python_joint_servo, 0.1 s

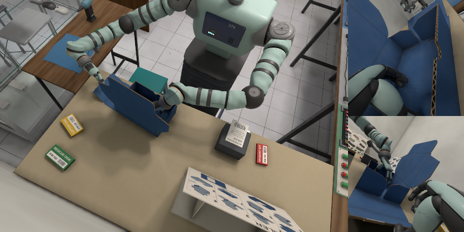R joints 33 52 2 57 152 -106 -36, 511 -389 50, 4 60 -80, 49 69 54, 32, tips 11 8 91, 13 70 92, 5 37 63. L joints 85 21 -79 79 74 -54 50, 520 -120 14, -1 -3 -100, -65 76 -2, 66, tips 12 1 104, 18 -78 105, 3 -78 105. Torso joints 231. Base. Camera 929 128 905, -45 -15 -88, -47 88 9
right.servo_j([0.570, 0.905, 0.029, 0.996, 2.646, -1.857, -0.628])
right.gripper.move(0.032)
right.move_thumb(0.011, 0.008, 0.091)
right.move_index(0.013, 0.070, 0.092)
right.move_middle(0.005, 0.037, 0.063)
left.servo_j([1.476, 0.366, -1.387, 1.374, 1.287, -0.940, 0.874])
left.gripper.move(0.066)
left.move_thumb(0.012, 0.001, 0.104)
left.move_index(0.018, -0.078, 0.105)
left.move_middle(0.003, -0.078, 0.105)
torso.move(0.231)
base.move(0.000, 0.000, 0.000)

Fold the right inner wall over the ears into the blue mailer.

right.servo_j([0.579, 0.820, 0.131, 0.973, 2.692, -1.930, -0.578])
right.gripper.move(0.029)
right.move_thumb(0.014, 0.012, 0.090)
right.move_index(0.012, 0.070, 0.092)
right.move_middle(0.006, 0.037, 0.063)
left.servo_j([1.461, 0.351, -1.394, 1.339, 1.305, -0.925, 0.838])
left.gripper.move(0.065)
left.move_thumb(0.014, -0.003, 0.105)
left.move_middle(0.005, -0.086, 0.106)
